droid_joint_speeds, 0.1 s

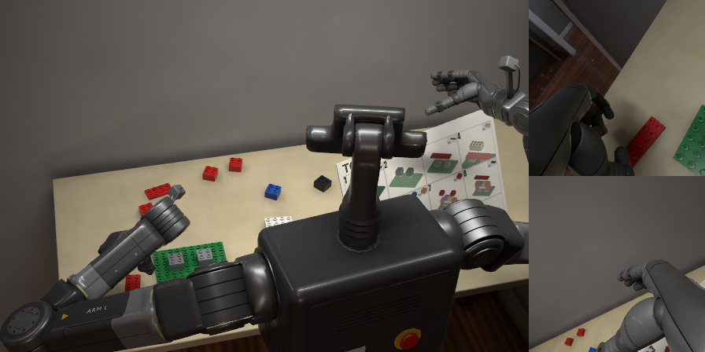R joints 14 57 48 136 81 -86 87, 370 -335 384, 51 74 -43, 82 -57 -1, 96, tips 15 -12 123, 21 106 124, 4 106 125, -13 107 122, -28 104 102. L joints 41 63 -46 138 35 -114 107, 365 318 82, 2 -3 -100, -59 -81 1, 25, tips 16 -19 106, 16 -75 107, 6 -44 74, -10 -40 66, -21 -39 60. Torso joints 249. Base. Camera -701 433 1297, 69 -26 -67, -33 -94 3

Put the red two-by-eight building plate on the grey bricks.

[0.00, 0.00, 0.00, 0.00, 0.00, 0.00, 0.00, 0.00, 0.000, 0.000, 0.000, 0.000, 0.000, 0.000, 0.000, 0.000, 0.000, 0.000, 0.000, 0.000, 0.000, 0.000, 0.000, 0.88, 0.20, -1.18, -0.14, 0.44, 0.04, 1.03, 0.74, 0.000, 0.000, 0.000, 0.000, 0.000, 0.000, 0.000, 0.000, 0.000, 0.000, 0.000, 0.000, 0.000, 0.000, 0.000, -0.001, 0.000, 0.000, 0.00]
